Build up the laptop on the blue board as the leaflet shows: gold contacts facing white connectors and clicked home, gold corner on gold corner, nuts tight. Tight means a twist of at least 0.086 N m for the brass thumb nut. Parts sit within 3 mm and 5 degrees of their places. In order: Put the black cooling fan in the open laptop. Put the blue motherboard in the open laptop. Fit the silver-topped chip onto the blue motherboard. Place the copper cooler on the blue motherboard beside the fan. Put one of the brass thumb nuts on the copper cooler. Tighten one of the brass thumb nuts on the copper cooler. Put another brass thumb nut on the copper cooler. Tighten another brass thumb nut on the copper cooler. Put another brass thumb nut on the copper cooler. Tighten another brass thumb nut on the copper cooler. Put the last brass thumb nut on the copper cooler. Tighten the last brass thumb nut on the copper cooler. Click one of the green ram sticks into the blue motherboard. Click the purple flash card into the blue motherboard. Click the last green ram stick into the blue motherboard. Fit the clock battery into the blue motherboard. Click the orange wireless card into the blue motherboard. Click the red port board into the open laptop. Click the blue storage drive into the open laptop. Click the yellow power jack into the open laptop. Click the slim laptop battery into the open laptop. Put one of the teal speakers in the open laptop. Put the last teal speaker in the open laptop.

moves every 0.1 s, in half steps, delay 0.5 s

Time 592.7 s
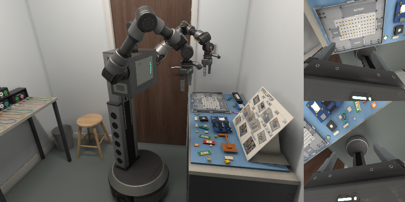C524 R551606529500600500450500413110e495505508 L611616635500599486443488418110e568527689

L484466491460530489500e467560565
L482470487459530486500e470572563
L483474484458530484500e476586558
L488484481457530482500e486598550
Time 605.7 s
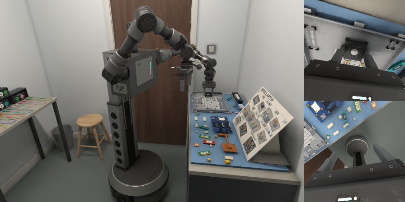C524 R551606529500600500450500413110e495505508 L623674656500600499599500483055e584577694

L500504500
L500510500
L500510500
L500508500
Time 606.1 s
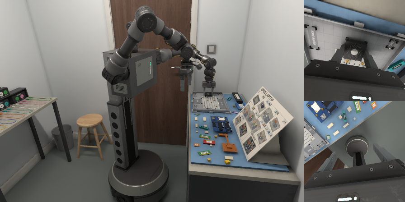C524 R551606529500600500450500413110e495505508 L623673656501600499598499483055e584576694

hold
hold
hold
hold
hold
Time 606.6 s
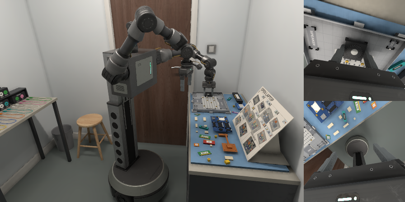C524 R551606529500600500450500413110e495505508 L623674656500600500599500483055e585577694

L500500500
L500496500
L500494500
L498494501
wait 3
L502506499
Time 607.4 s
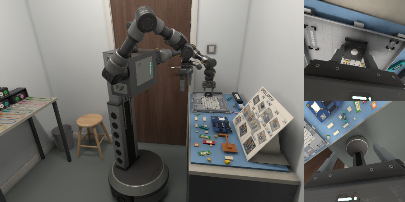C524 R551606529500600500450500413110e495505508 L623674656501600499598499483055e584577694

L501512497
L499512498501500502500
hold
hold
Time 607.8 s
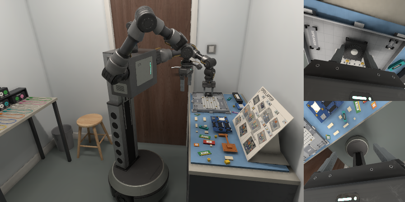C524 R551606529500600500450500413110e495505508 L623673656501600499598499483055e584576695

hold
hold
hold
hold
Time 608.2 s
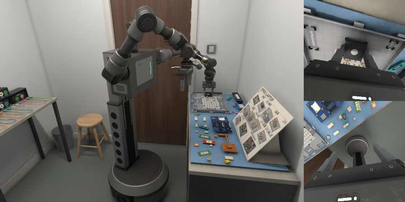C524 R550606529500600500450500413110e495505508 L623674656500600500599500483055e585577694

L499502498
L499496498
L499494498
hold
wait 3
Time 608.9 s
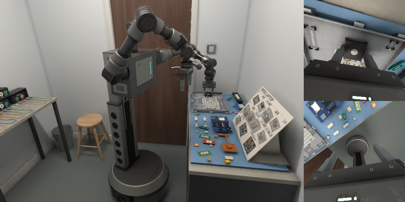C524 R551606529500600500450500413110e495505508 L623674656500600500599500483055e585577694

L499504503
L500510504
L499510503
L498508501
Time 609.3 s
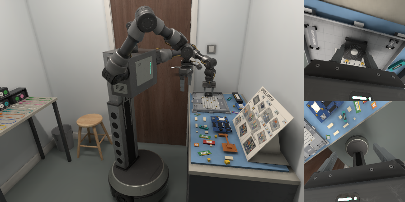C524 R551606529500600500450500413110e495505508 L623673656500600500599500483055e585576694

hold
hold
hold
hold
hold
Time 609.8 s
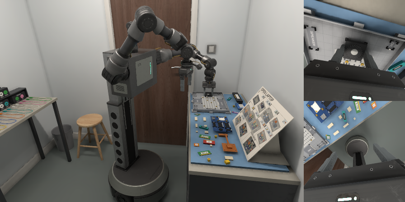C524 R551606529500600500450500413110e495505508 L623674656500600500598500483055e585577694

L498500501
L498496501
L500494500
L500494500
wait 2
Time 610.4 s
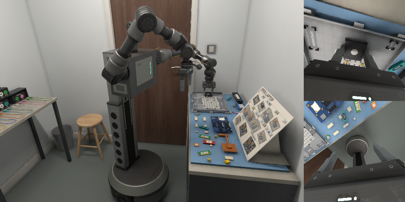C524 R551606529500600500450500413110e495505508 L623674656500600500598500483055e584577694

hold
L502506499500498500500
L501512497
L501512497
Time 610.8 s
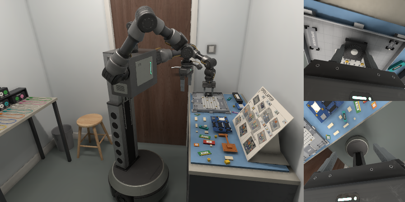C524 R551606529500600500450500413110e495505508 L623673656500600500599500483055e584576694

hold
hold
hold
hold
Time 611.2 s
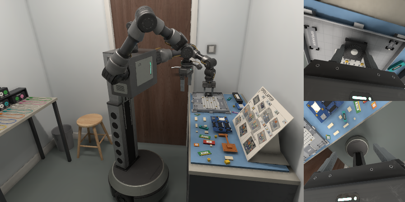C524 R551606529500600500450500413110e495505508 L623674656500600500599500484055e584577694

hold
hold
L500502500
L500496500
L500494500
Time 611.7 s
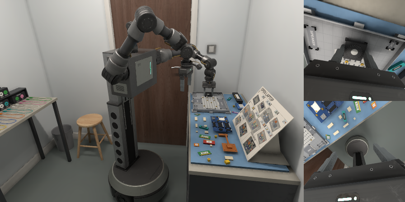C524 R550606529500600500450500413110e495505508 L623674656500600500599500484055e585577694

hold
hold
L499498498
hold
L500502500
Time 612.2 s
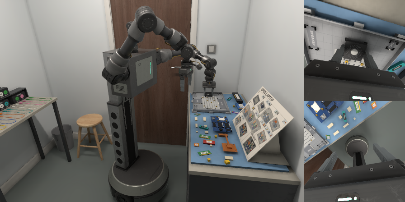C524 R551606529500600500450500413110e495505508 L624673656500600500599500484055e584577694

L497508499502502499500
L496510500
L497508499
hold
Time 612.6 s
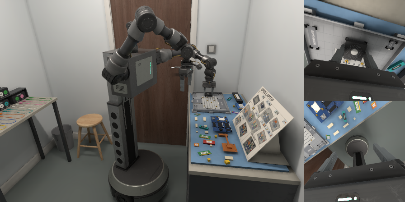C524 R551606529500600500450500413110e495505508 L623673656500600500599500484055e584577694

hold
hold
hold
hold
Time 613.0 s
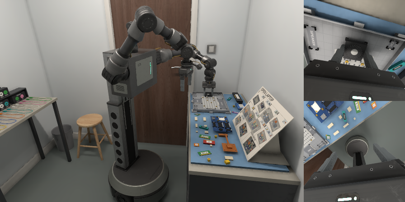C524 R551606529500600500450500413110e495505508 L623674656500600500599500483055e585577694

hold
L498504501500500500510
L498500501500500500506
hold
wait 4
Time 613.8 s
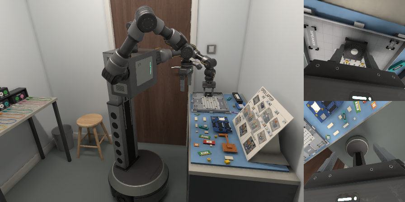C524 R551606529500600500450500413110e495505508 L623674656500600500599500483064e585577694

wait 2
L500496500
L498492501
L497478499
L498464496500498500500
L498454479499492498500
L492456459500484500500
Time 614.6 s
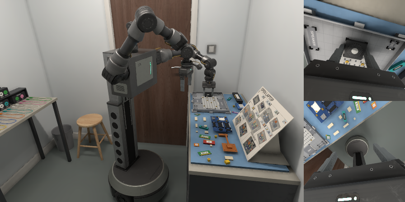C524 R551606529500600500450500413110e495505508 L623674656500600500599500483061e584577694

L488468430500472500500e522480464
L484484406500462500500e532484445
L481496392500456500500
L480500386500452500500
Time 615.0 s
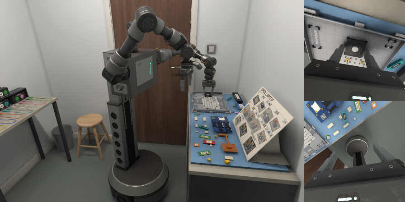C524 R551606529500600500450500413110e495505508 L623669656500600500599500484061e584575695

L479502384498452501500
L479502384498452501500
L479502384498452501500e531498404
L480500386500452500500e526486400
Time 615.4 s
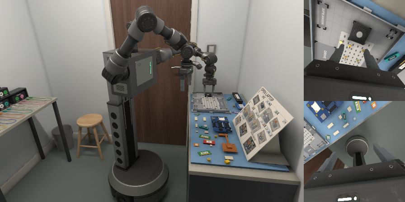C524 R551606529500600500450500413110e495505508 L621663644501600500600499501061e587572689

L480500386500452500500e521484394
L480500386500452500500
L479502384500452500500
L479502384500452500500e505500393
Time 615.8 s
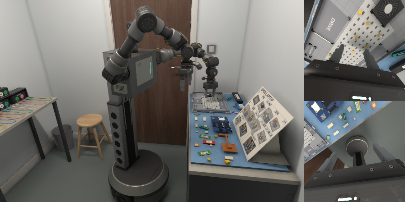C524 R551606529500600500450500413110e495505508 L616664618500600500593500536061e596572668

L480500386500452500500e497492393
L480500386499452498500e491500389
L479500384499452498500e486514392
L479502389498454501500e479506396
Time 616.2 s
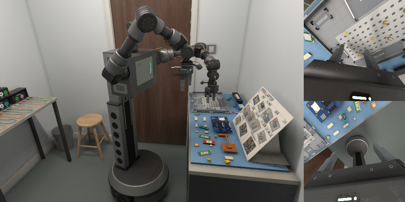C524 R551606529500600500450500413110e495505508 L612664595500600500576500565061e599571647

L482502398498458501500e473498397
L485500413499462498500e473496415
L489500431499470498500e477504435
L490504451500480500500e482512453
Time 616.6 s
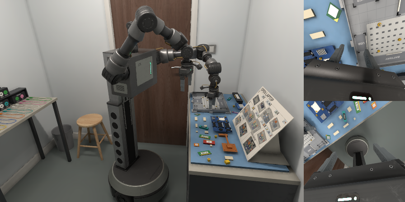C524 R551606529500600500450500413110e495505508 L609664575500600501555499584061e599571630

L497502472500488500500
L497504486
hold
hold
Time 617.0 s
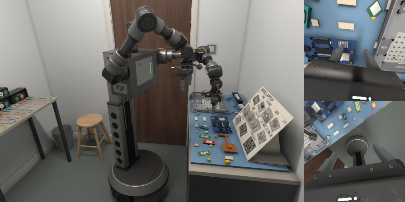C524 R551606529500600500450500413110e495505508 L605664553500600500525500597061e593572607

hold
hold
hold
L500510500500500500486
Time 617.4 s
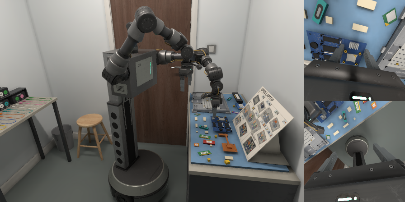C524 R551606529500600500450500413110e494506508 L604665548500600500517500599061e591573603

L500520500
L500528500
L503526501
L503524501
L500520500
L497514499
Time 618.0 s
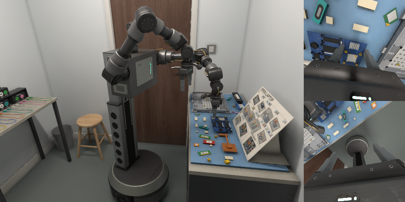C524 R551606529500600500450500413110e494506508 L604666548500600500517500598060e591575602

L500506500
hold
hold
hold
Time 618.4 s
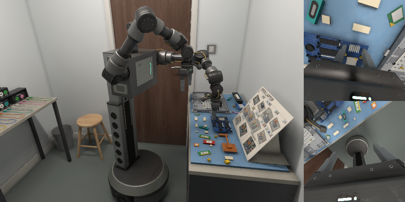C524 R551606529500600500450500413110e494506508 L604672548500600500517500598047e591578602

hold
hold
L500500500500500500477
hold
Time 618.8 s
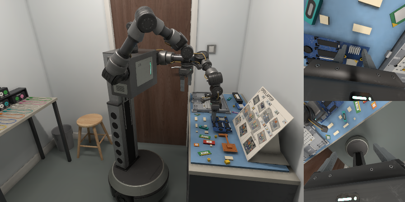C524 R551606529500600500450500413110e494506508 L604673548500600500518500598047e591579602

hold
hold
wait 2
L500500500500500500490
hold
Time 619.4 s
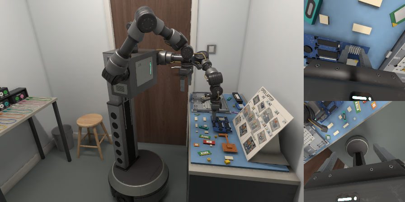C524 R551606529500600500450500413110e494506508 L604673548500600500518500598031e591579602

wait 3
L498496501
L498492501
L500476500
L500462504
L501452527
L501454554
L505468586
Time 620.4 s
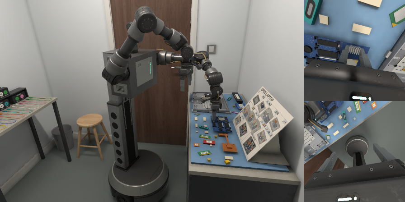C524 R551606529500600500450500413110e494506508 L604672548500600501517499598031e591578602

L505484608500500500500
L506494619
L506496622e519488617
L506498622e511486614
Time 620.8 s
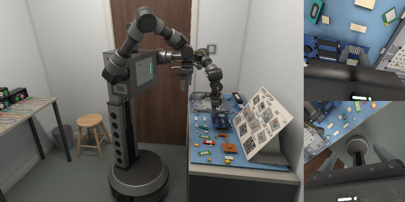C524 R551606529500600500450500413110e494506508 L604664552501600500518500598031e593572608

L505498620
L505500620
L505498620
L505500620
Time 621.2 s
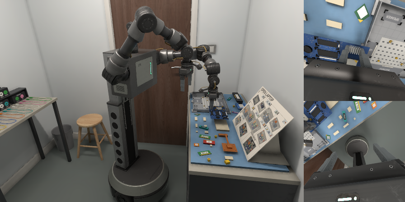C524 R551606529500600500450500413110e494506508 L605662575501600500518500598031e599570630

L505500620
L507498621
L505498617
L504500606e463500592
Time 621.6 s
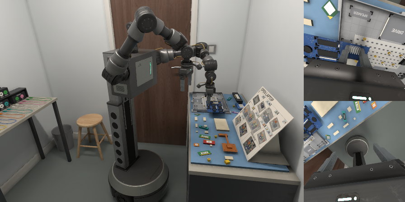C524 R551606529500600500450500413110e494506508 L606662596501600500518500598031e599569648

L502502589
L503506562
L502512538
R499500498 L502514517
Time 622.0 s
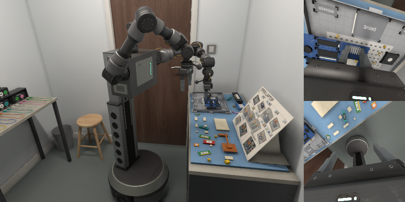C524 R551606529500600500450500413110e494506508 L608662620501600500518500598031e595570671

L503512505
hold
L499502498
hold
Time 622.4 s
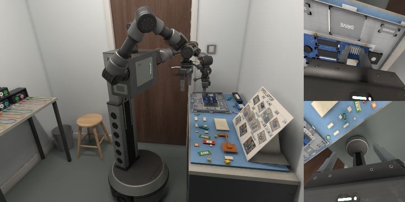C524 R551606529500600500450500413110e494506508 L608664637500600500518500598031e588571688

hold
hold
L500500500
L500506500
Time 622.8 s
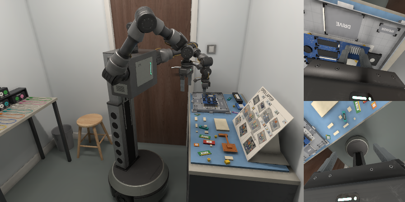C524 R551606529500600500450500413110e494506508 L609666637500600501518499598031e588572688

L499510498
L499512498
L499510498499498498500
L500512500
L500512500
L498510501
L500510500
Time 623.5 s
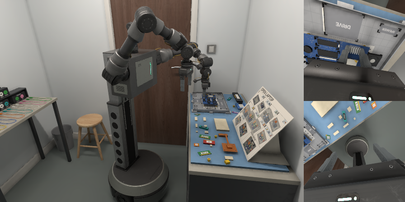C524 R551606529500600500450500413110e494506508 L609667637500600501518499598031e588573688

L500510500
L499508498
L499504498
hold
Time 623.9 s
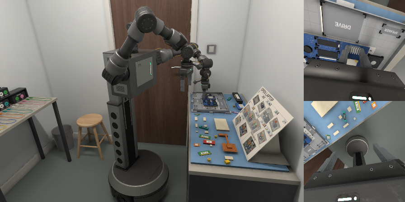C524 R551606529500600500450500413110e494506508 L609670637501600501517499599031e588574688

hold
hold
hold
hold
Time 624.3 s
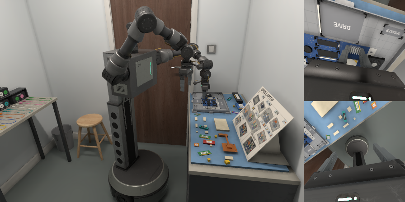C524 R551606529500600500450500413110e494506508 L609672637501600500517499599031e588575687

hold
L500498500
hold
hold
hold
L500500500500500500513
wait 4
L497496499
L497488499
L499474498
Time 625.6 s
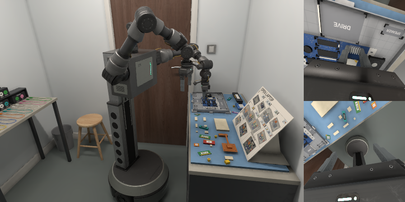C524 R551606529500600500450500413110e494506508 L609672637501600500517500599035e588575687

L495464491500504500500
L486462469500512500500
L474470442500520500500
L466482414500528500500
L459494397500534500500e536484413
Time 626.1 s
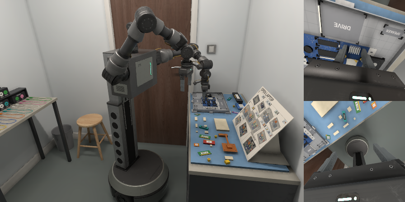C524 R551606529500600500450500413110e494506508 L609671637501600500517499599044e588575687

L455500390500538500500
L453502389500540500500
L452502388501540502500
L450502388501540502500
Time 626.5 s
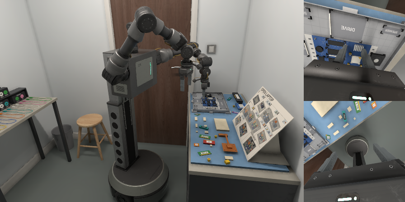C524 R551606529500600500450500413110e494506508 L605664630501600500526500597044e591571681

L452502388498540501500e512494383
L454502391498538501500
L458504400500534500500
L463506413500530500500
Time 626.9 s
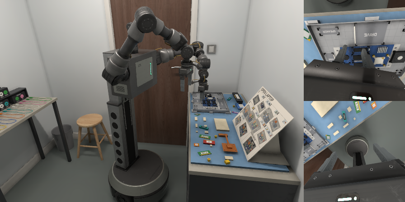C524 R551606529500600500450500413110e494506508 L598664611501600500547499588044e596569666

L472508434498524501500
L481508456498516501500
L491510478
L496510493500502500500
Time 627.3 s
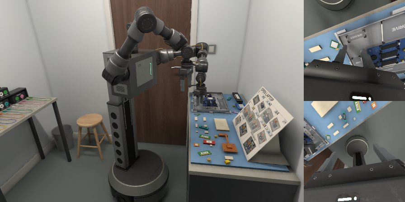C524 R551606529500600500450500413110e494506508 L587664586501600500571500570044e599569636

hold
hold
hold
hold
